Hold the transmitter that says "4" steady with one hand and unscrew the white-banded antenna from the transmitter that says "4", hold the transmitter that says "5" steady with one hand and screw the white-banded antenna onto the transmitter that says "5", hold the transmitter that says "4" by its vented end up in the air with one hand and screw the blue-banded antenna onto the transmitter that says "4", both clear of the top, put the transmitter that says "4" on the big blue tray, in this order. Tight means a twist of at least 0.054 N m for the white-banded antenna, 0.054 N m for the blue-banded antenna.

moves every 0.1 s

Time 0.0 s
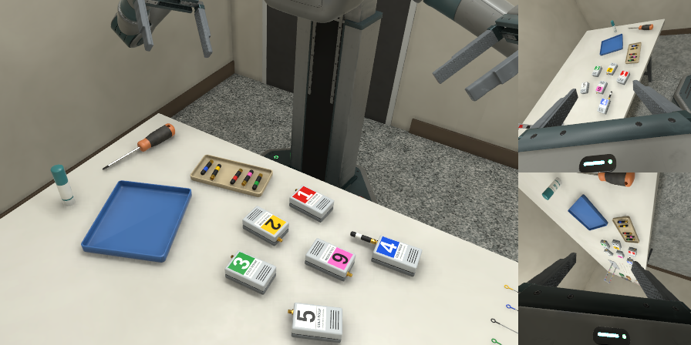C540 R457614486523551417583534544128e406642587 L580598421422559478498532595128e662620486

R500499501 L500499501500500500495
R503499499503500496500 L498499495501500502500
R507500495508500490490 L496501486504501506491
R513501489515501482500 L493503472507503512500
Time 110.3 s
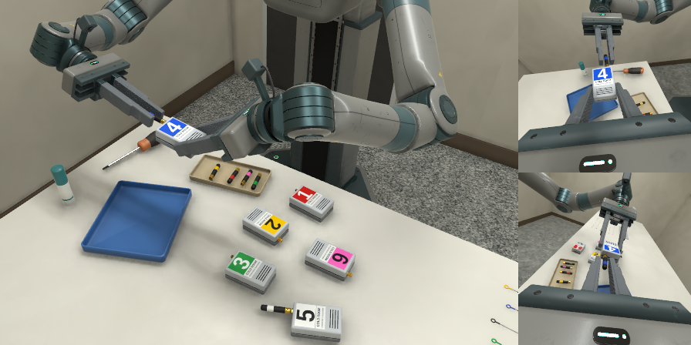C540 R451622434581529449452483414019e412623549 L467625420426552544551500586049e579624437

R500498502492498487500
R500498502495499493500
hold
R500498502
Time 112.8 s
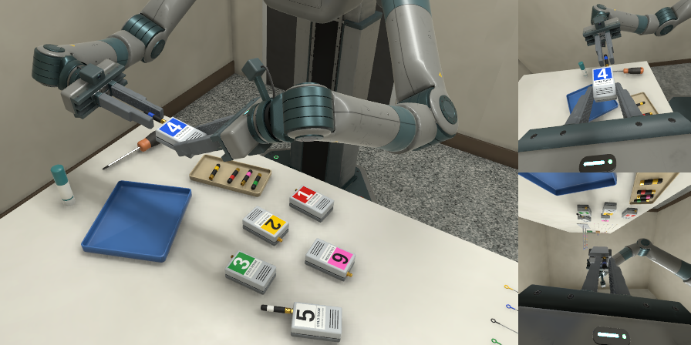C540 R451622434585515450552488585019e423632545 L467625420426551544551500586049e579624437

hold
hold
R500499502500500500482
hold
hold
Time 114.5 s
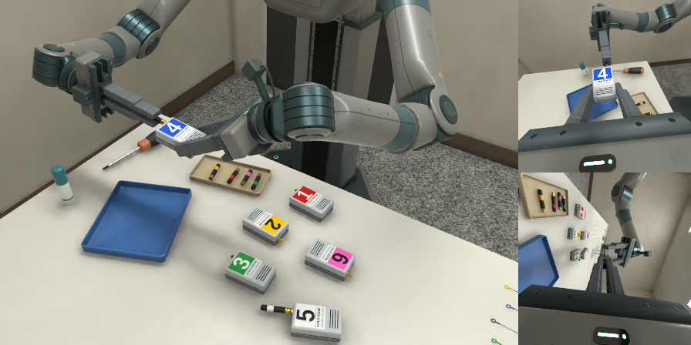C540 R451622434585515450509401487009e420630547 L467625420426552544551500586049e579624437

R500499502552509470500
R500499502551509471500e496495500
R500499502551509471500
R500499502551509471500
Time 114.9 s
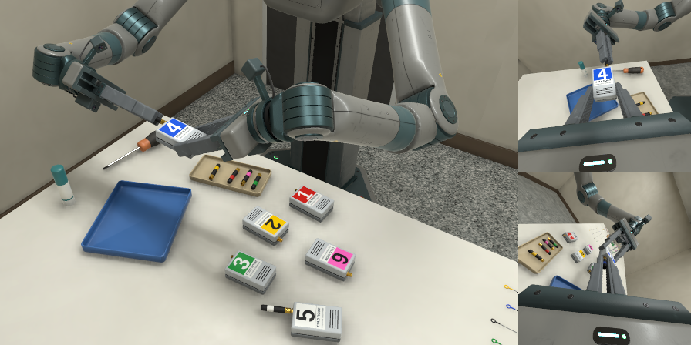C540 R451622434585515450476426438009e418629548 L467625420427552544551500586049e579624437

R500499502552509470500
R500499502552509470500
R500499502552509470500
R500499502551509471500e496493499
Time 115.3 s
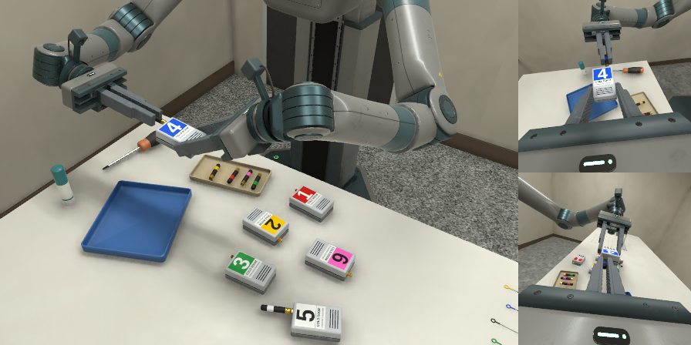C540 R451622434585515450449500414009e415627549 L467625420427552544551500586049e579624437

R500499502551509470500
R500500502547508473500
R500500502538507478500
R500499502526504485500
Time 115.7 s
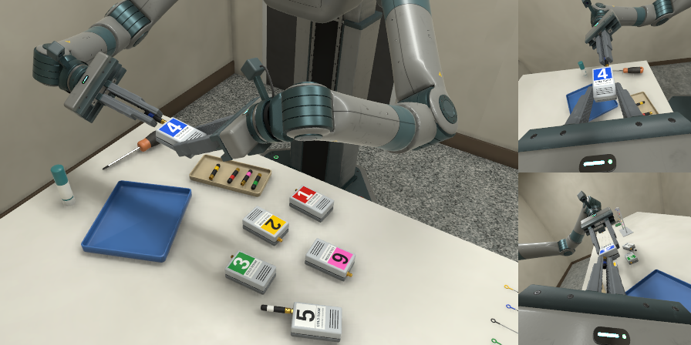C540 R451622434585515450451558435009e413625550 L467625420427552544552500586049e579624437

hold
R500499502505501498500
hold
R500499502500500500500
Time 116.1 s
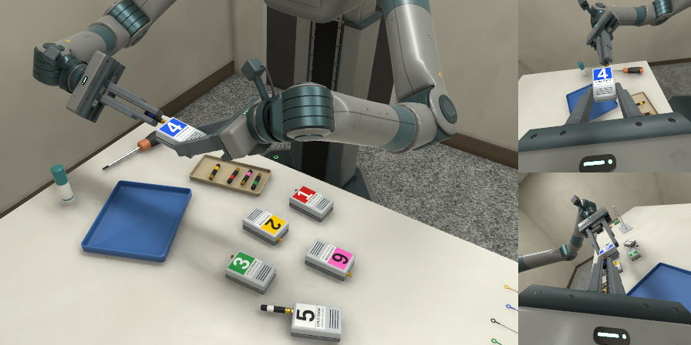C540 R451622434585515449453565440009e412624550 L467625420427552544552500586049e579624437

hold
hold
R500499502
R500499502495499503510
R500499502486498508500
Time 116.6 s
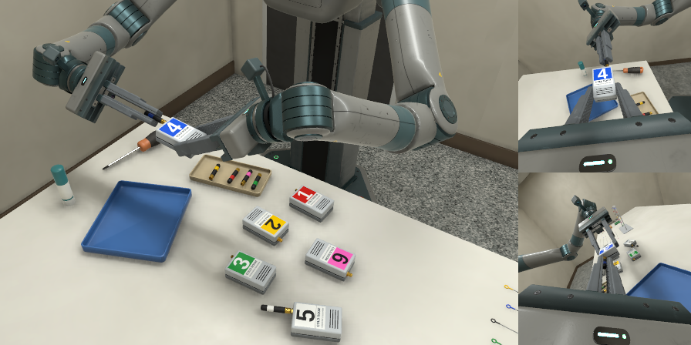C540 R451622433585515450453565440009e412624550 L467625420427552544552500586049e579624437

R500499502474495516500
R500498502461493523500
R500498502452491528500
R501499502448491530500e511508494
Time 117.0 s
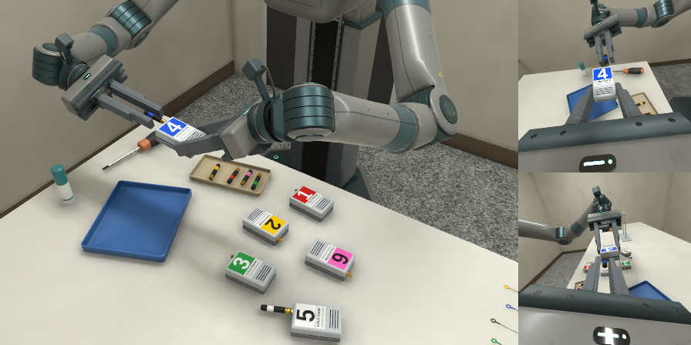C540 R451622434585516450448520417019e414626550 L467625420426551544551500586049e579624437

R501499501447491531500
R501499501447491531500
R500498501447491531500
R500499502447490531500
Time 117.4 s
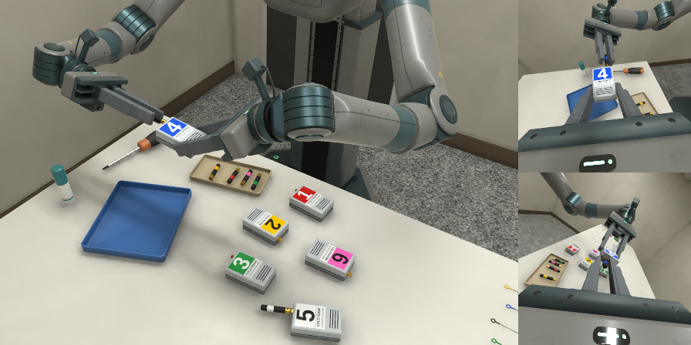C540 R451622434585515449464447423019e417628548 L467625420426551544551500586049e579624437

R500499502447490531500
R500499502447490531500
R500499502447491530500
R500499502447491530500e509505494
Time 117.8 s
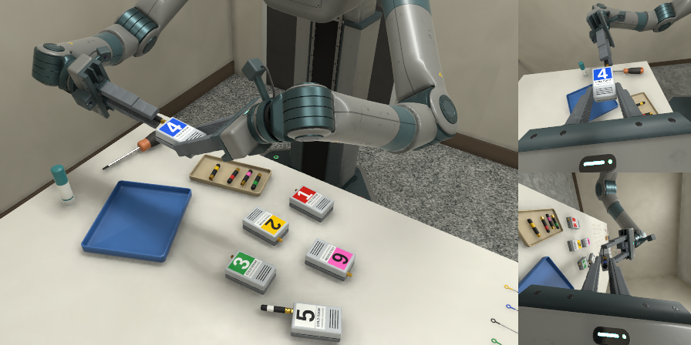C540 R451622434585515450501404472019e419629547 L467625420426551544551500586049e579624437

R500498502447491531500
R500498501447491531500
R500499501447490531500
R501499502447490531500
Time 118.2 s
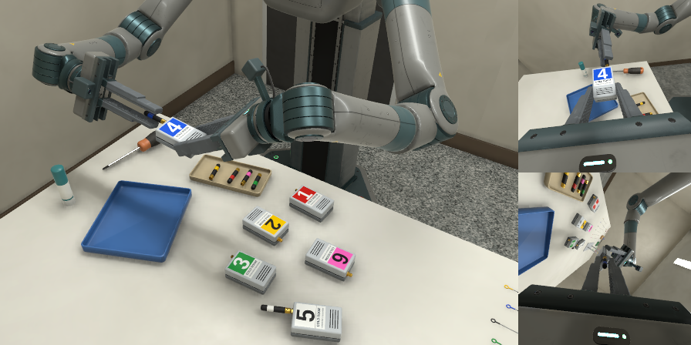C540 R451622434585515450537415537019e421631546 L467625420426551544551500586049e579624437

R500499502447490531500
R500499502447491531500
R500499502447491531500e508502494
R501498502447490530500
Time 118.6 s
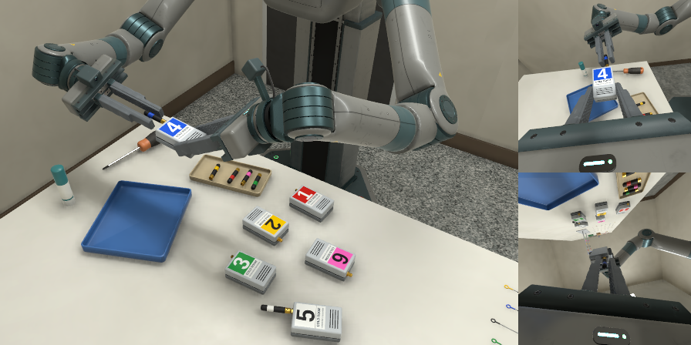C540 R451622434585515449553475581019e423632546 L467625420426551544551500586049e579624437

R501498501447490531500
R500499501447490531500
R500499502447490531500
R500499502447490531500
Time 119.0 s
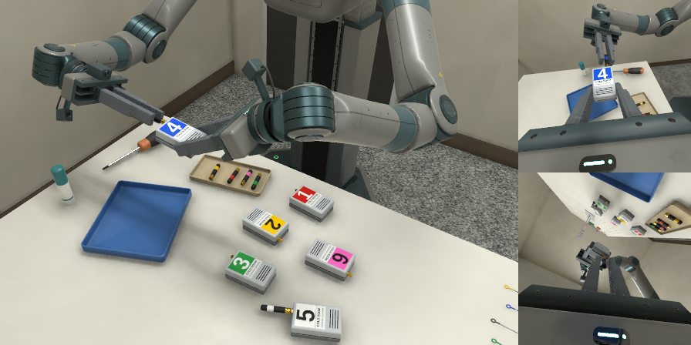C540 R451622434585515450541540582019e424632544 L467625420426551544551500586049e579624437

R500498502447491531500
R500498501447491531500e505501495
R500499502452491528500
R500499502460493523500
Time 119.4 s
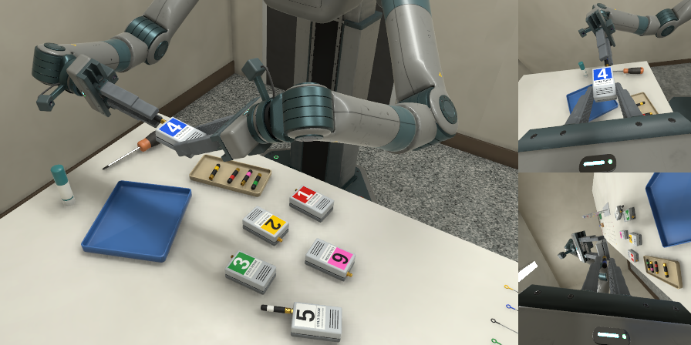C540 R451622434585516450502594533019e426633544 L467625420426551544551500586049e579624437

R500499502473495515500
R500499502486497508500
R500499502495499503500
hold
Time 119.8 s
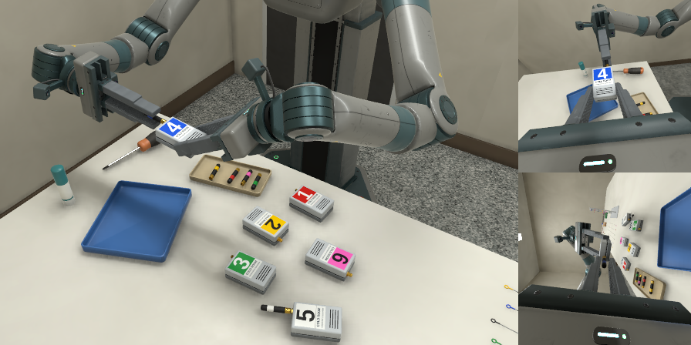C540 R451622434585515450488599509019e426633544 L467625420426551544551500586049e579624437

hold
hold
R500499501500500500482
hold
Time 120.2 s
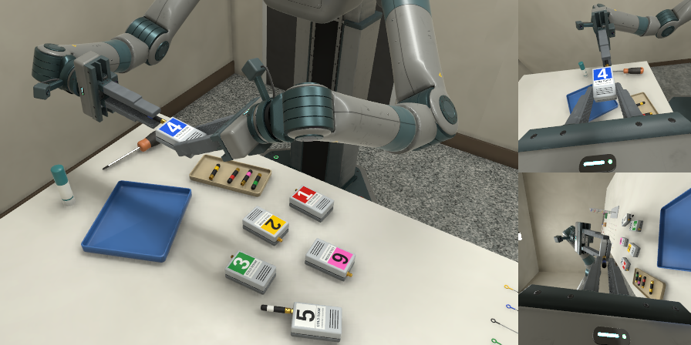C540 R451622434585515450488599509009e426634544 L467625420426552544551500586049e579624437

hold
hold
R500499502505501497500
R500499502514503492500
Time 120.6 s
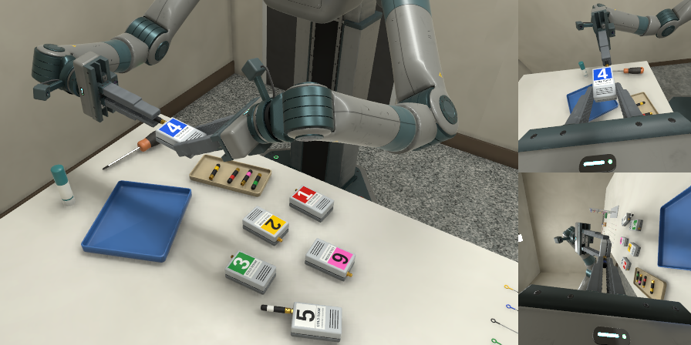C540 R451622434585515450490599513009e426633544 L467625420426552544551500586049e579624437

R500499502526505485500
R500499502539507477500
R500499501548508472500e499496498
R500499501552509470500
